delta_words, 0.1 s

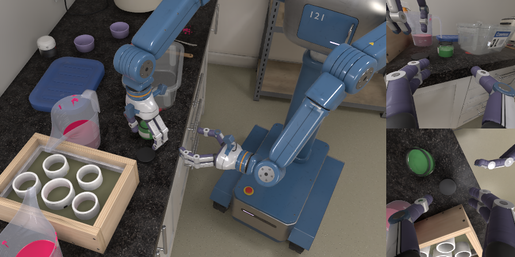R -106 740 644, 4 100 -3, 77 -5 -64, 70, tips 0 -44 146, 12 43 146, -12 43 146. L 22 806 678, -85 11 51, 51 0 86, 80, tips 0 49 145, 12 -48 147, -12 -48 147. Camera 836, 2 74 67, 100 -3 0

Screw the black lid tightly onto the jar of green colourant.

R left 4 down 20 near 1 tipaway 1 ccw 7 tipleft 2 open 1t500500500i500500500m500500500 L right 0 tipaway 0 open 1t500500500i500499500m500499500
